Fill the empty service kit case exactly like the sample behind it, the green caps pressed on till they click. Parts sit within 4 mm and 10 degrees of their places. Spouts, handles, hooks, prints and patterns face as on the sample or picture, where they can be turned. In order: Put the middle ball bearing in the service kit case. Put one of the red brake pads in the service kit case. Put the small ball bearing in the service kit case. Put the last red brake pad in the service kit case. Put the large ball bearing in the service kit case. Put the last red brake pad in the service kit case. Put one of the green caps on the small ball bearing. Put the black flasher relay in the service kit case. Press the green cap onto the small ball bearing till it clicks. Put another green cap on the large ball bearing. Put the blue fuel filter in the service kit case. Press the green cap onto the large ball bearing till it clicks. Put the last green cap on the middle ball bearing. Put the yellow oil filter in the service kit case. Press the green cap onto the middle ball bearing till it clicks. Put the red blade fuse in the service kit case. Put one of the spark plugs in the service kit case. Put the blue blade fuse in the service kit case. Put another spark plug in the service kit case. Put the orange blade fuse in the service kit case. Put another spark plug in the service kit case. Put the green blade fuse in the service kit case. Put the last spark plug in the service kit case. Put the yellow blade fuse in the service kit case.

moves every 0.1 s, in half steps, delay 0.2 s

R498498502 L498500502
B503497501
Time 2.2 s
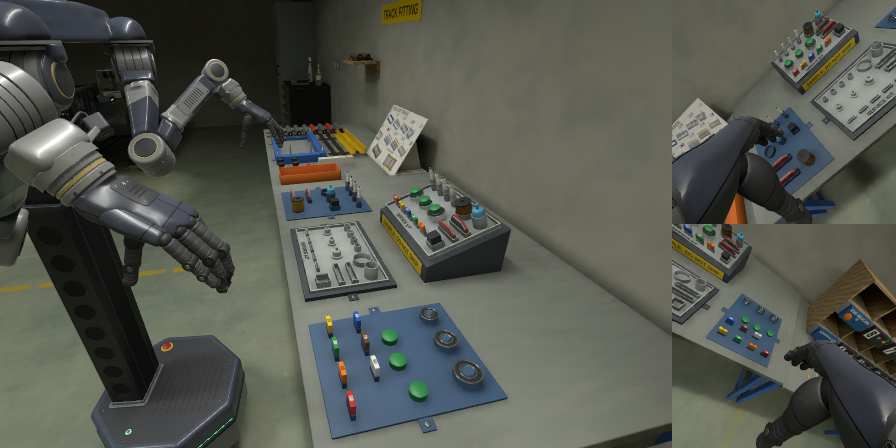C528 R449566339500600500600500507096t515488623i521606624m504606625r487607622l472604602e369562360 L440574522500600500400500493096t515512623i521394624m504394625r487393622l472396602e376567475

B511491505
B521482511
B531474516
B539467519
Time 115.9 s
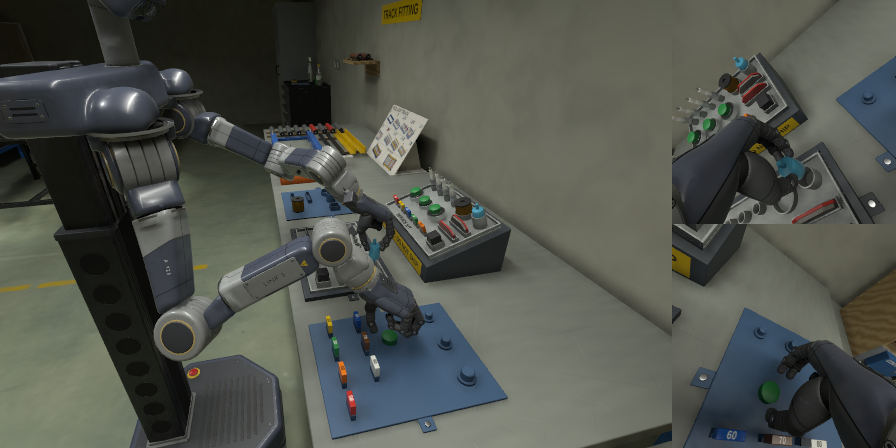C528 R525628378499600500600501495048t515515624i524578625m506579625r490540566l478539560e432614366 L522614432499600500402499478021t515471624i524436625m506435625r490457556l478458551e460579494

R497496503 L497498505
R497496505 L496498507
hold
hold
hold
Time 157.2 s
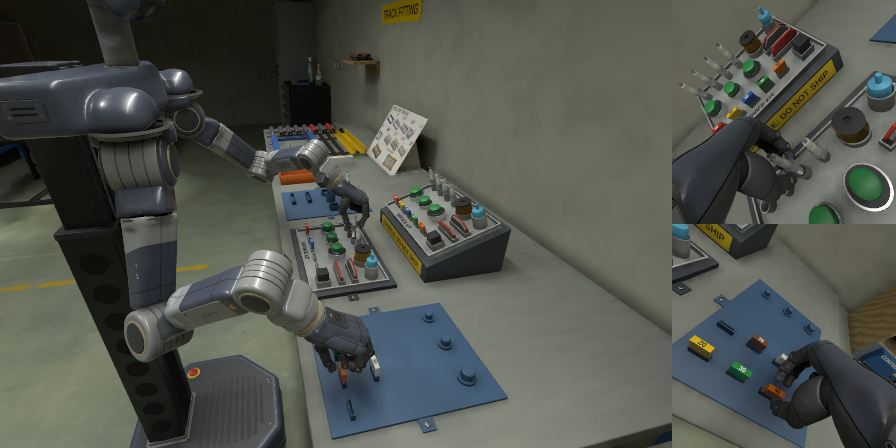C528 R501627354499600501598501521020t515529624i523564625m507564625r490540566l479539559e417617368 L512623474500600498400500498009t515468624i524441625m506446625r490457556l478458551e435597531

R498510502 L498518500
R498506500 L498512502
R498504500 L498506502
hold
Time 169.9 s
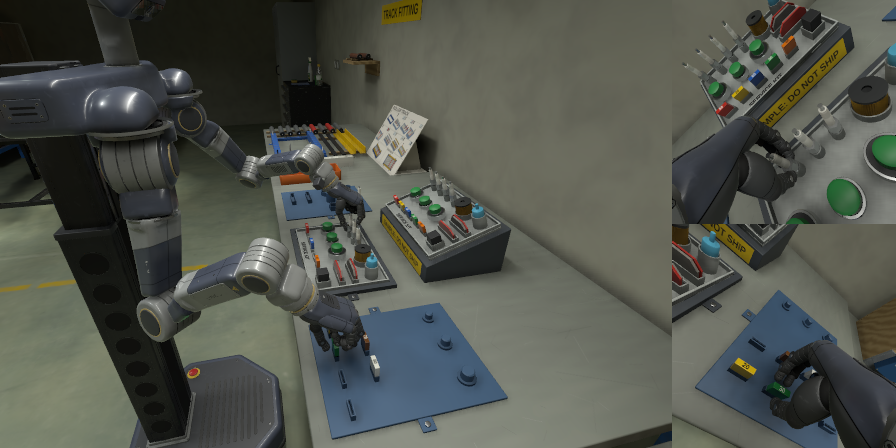C528 R498629369500600500598500522021t515529624i524565626m507565625r491540566l479539560e414621383 L509628484502600497400502499010t515466624i524440626m507443625r490457556l478458551e425602535

Rt500504500i500494500m500495500 Lt500501500i500499500m500499500
Rt500504500i500494499m500495500 Lt500502500i499498500m501498500
Rt500504500i500494499m500495500 Lt500503500i499497500m500496500
Rt500504500i500494500m500495500 L498498500t500504500i500496500m500495500
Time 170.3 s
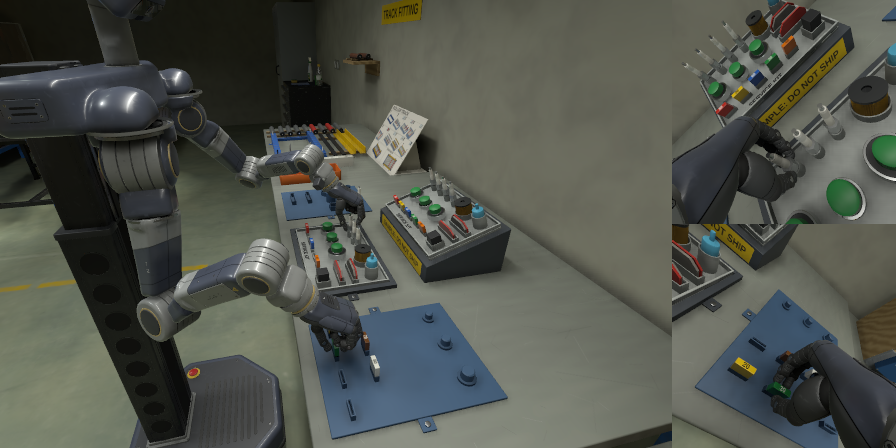C528 R498630369500600500598500522012t515533624i524559626m507560625r491540566l479539560e414621383 L509628484502600497400502498013t515468624i524439626m507442625r490457556l478458551e425602535

Rt500499500i499500500m500495500 L498488500t500508500i500492500m500490500r500500503l500502504
Rt500504499i499499499m500499499 L498476500t500506500i500494500m500492500r500501504l500501503
Rt501511497i498496498m499497498r500500498l500501498 L498462502t500503500r500502507l501502506
R498498502t502518494i499493497m499495497r500500497l500500497 L498452502r500501504
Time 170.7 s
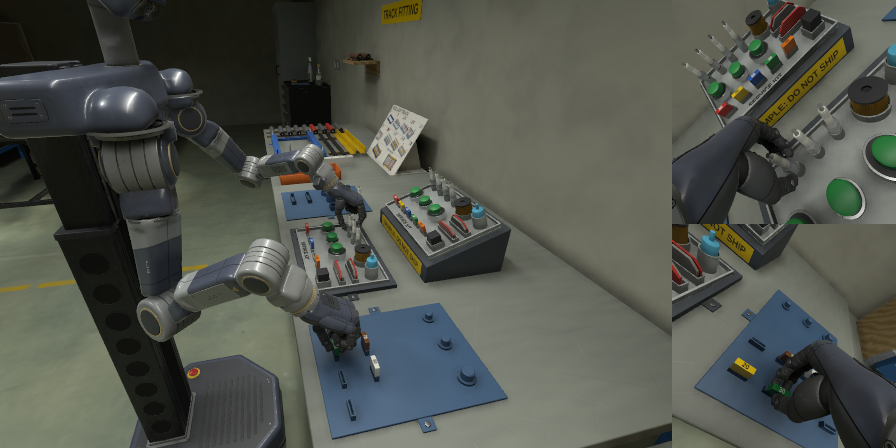C528 R498630369500600500598500522007t515533625i524556626m507555626r491540566l479539560e414621383 L509626484502600497400502498026t515474624i524432626m507434625r490458558l478460553e426601535

R498484502t502517494i498492497m499493497 L498440500r499499503l500500503e530472513
R498468502i498490497m500492496r500500497l501500497 L499434506r500500502l500500502e531466515
R497458505r499500497 L504444528r500500502l500500502
R495454515l501501498 L508460549
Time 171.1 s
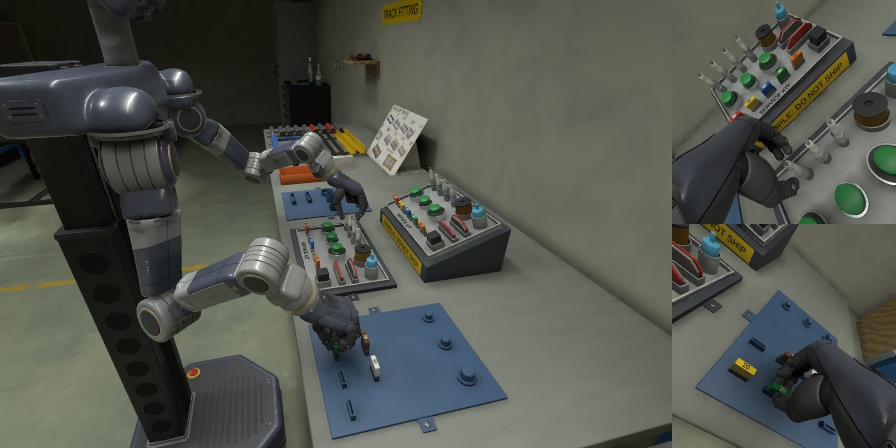C528 R498628369500600500598500522004t515537624i523556625m506556625r491540563l479539557e415621380 L509615485502600497400502499030t515476624i524431626m507431625r490458563l478460558e431596537

R490456545r500500497l500500498 L510476566500500502500r500501501
R486460575 L511488572r500501501
R481470594t501516494r500501497l500500498 L511492572500502500500
R480480600 L511496572502502500500e480488524
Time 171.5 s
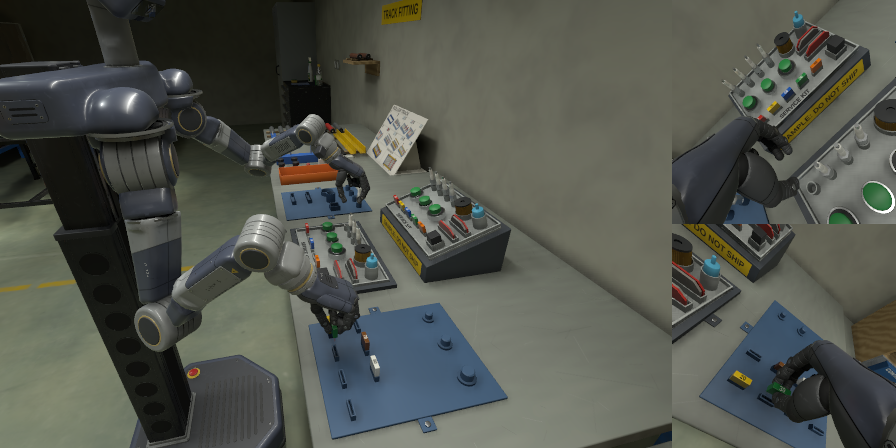C528 R497618376500600500598500522004t515537624i523555626m507556625r490540560l479540554e418620376 L511608496501600497400501498030t515476624i524431626m507431625r490459565l479461559e430593542

R480488602e501502515 L511496572e482486525
R480492602r500501499l500501499e505502507 L511498570
R480496602e514502503 L511500570502500500500
R480498602e526498495 L511500570
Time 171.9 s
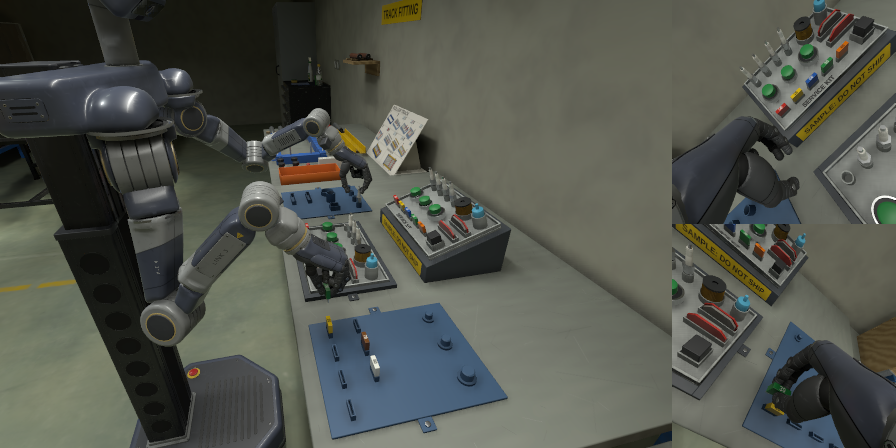C528 R493614395500600500598500522004t515537624i523555626m507556625r490541557l479540552e418620380 L514607510500600498400500500030t515476624i524431626m507431625r490460566l479461559e426591546

R480500602r499501499l500501499e542494487 L511502570502502500500
R480500602 L512504568
R481500602 L509506561
R481500602 L507508553
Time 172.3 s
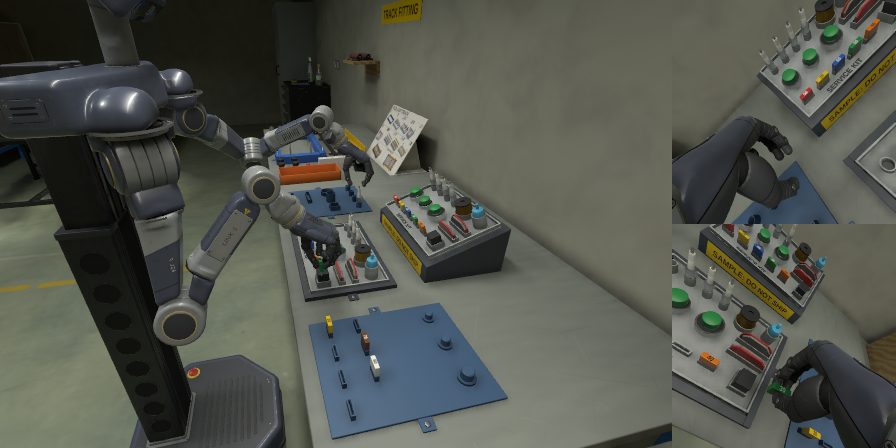C528 R489614418500600500598500522004t515537624i523555626m507556625r490542557l478541552e423620379 L516607525500600499400500500030t515476624i524431626m507431625r490460566l479461559e423589549

R480504600 L505510542
R481512596 L504512529
R483530576e531492525 L501514515502500500500
R487542550 L499512504
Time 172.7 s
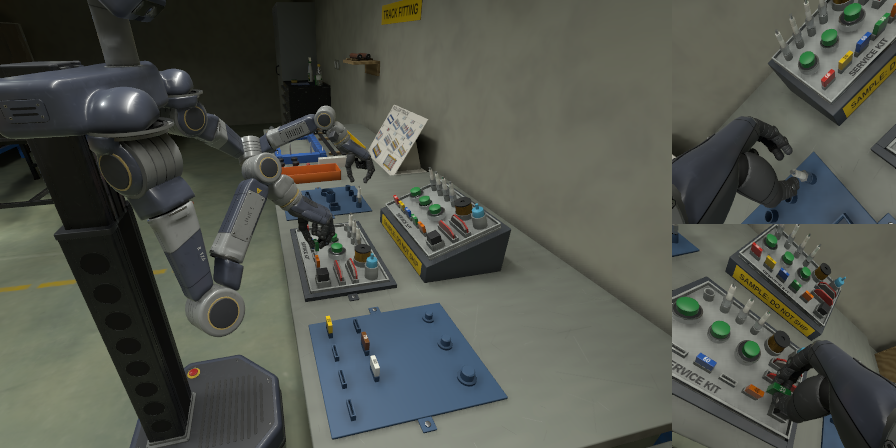C528 R485615440500600499598500521004t515537624i523555626m507556625r490542556l478542551e441616380 L519610537500600499400500501030t515476624i524431626m507431625r490460566l479461559e422588551

R493538523
R496528507
R498514500500500498500
L498500498
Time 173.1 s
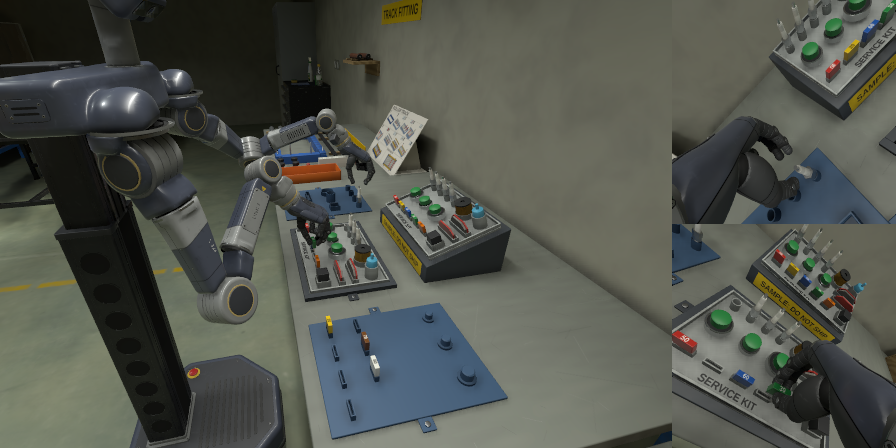C528 R483622453500600500598500521004t515537624i523555626m507556625r490542556l478542551e443616384 L519612540499600500400499501030t515476624i524431626m507431625r490460566l479461559e421589551

hold
hold
hold
hold
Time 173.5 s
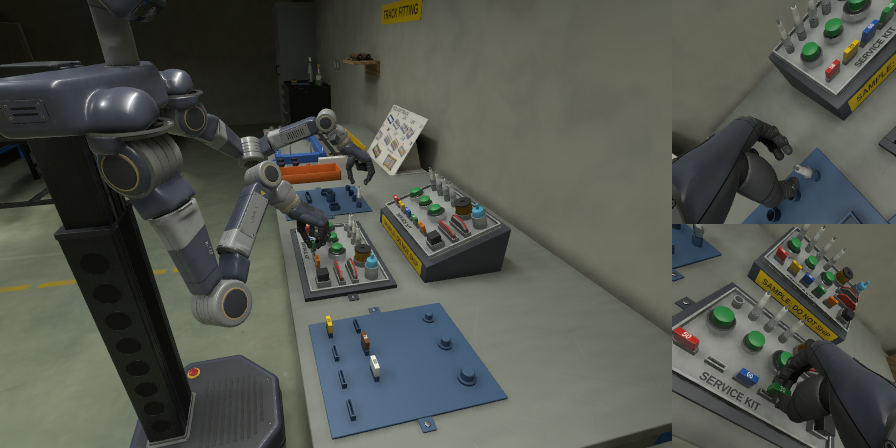C528 R483624453500600500598500521004t515537624i523555626m507556625r490542556l478542551e441617384 L519612540499600500400499501030t515476624i524431626m507431625r490460566l479461559e421589551

R499500496 L499498496
hold
L497498495
hold
hold
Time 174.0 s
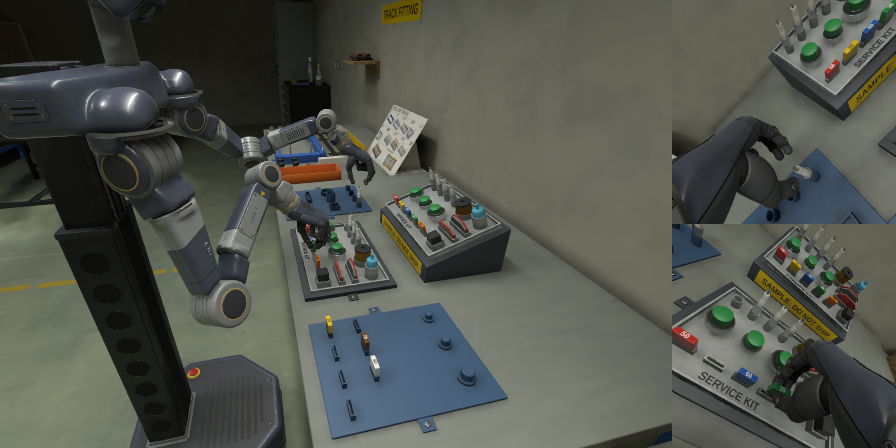C528 R483624452500600500598500521004t515537624i523555626m507556625r490542556l478542551e440617384 L519612539499600500400499501030t515476624i524431626m507431625r490460566l479461559e421589551

hold
R498502498502502498500 L500508500
R500506500505504495500 L500518500
R498508500 L498524500
R498508498 L498526500
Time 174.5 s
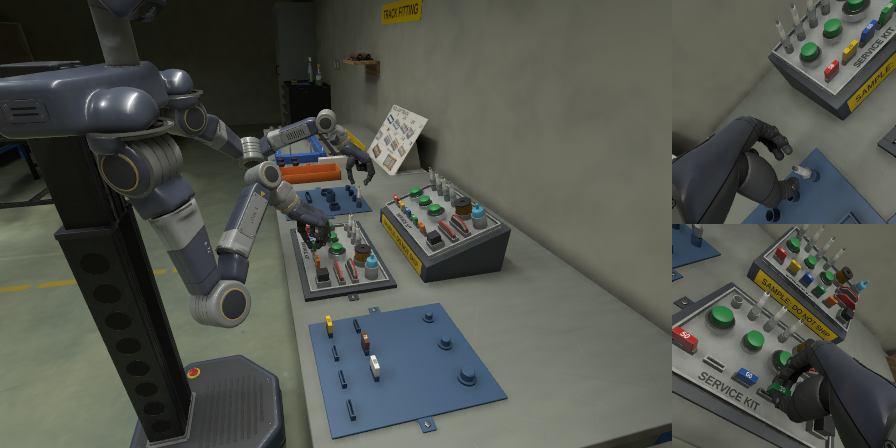C528 R483625452501600501598498520004t515537624i523555626m507556625r490542556l478542551e438618384 L519614539499600500400499501030t515476624i524431626m507431625r490460566l479461559e421590550

R498508498 L498528500
R498508498 L498528498e493508496
R498508500 L498528498e492506498
R498508500 L498526500
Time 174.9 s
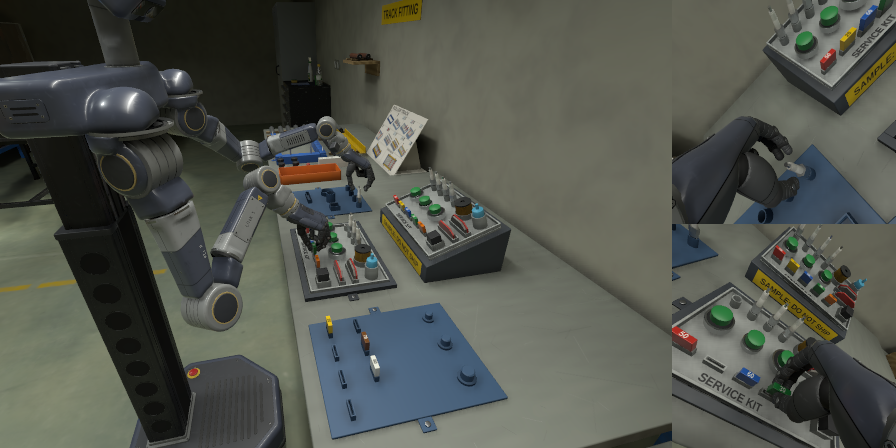C528 R483626453503600502598497520004t515537624i523555626m507556625r490542556l478542551e435618383 L519620540499600500400499501030t515476624i524431626m507431625r490460566l479461559e419592549

R498506498 L498522500
R498506498 L498516498
R498504498 L498512498
R498502498 L498510498
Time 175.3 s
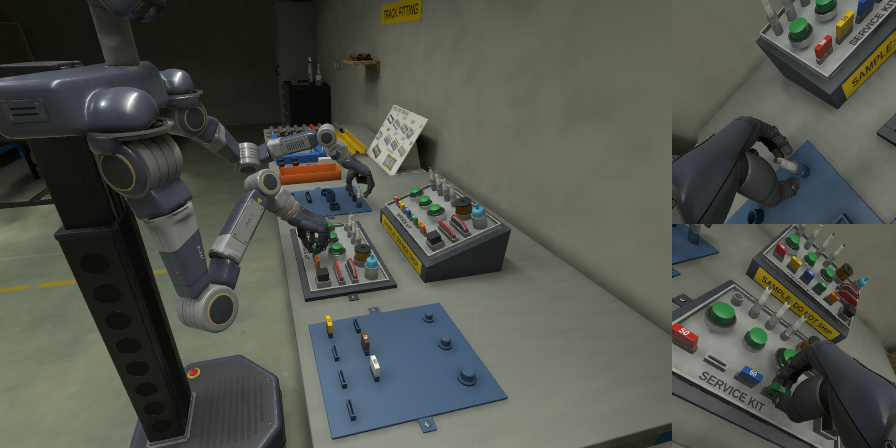C528 R483628453503600502598497520004t515537624i523555626m507556625r490542556l478542551e433619383 L519626540499600500400499501030t515476624i524431626m507431625r490460566l479461559e418594548

L498506500
Rt502515495r500501500
hold
L498498498
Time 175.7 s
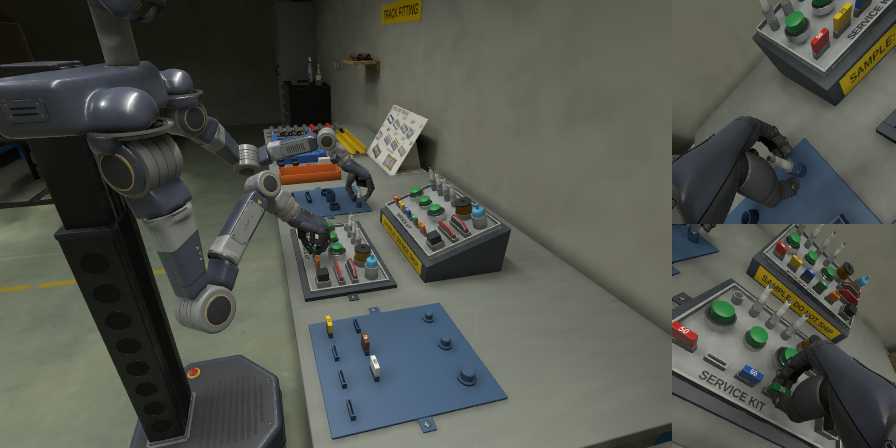C528 R483629453503600502598497520004t515537624i523555626m507556625r490542556l478542551e432619383 L519628539499600500400499501030t515476624i524431626m507431625r490460566l479461559e418595547

R498500500t502512496i499493497m499494497 Lt500496500i500505500m500504500
R498502500t501504499i500498499m500498499 L498500498t500495500i500506500
R498502498t500499500i500501500m500501500 Lt500495500i500506500m500505500
Rt500498500i499502500m500502500 Lt500496500i500507499m500505500
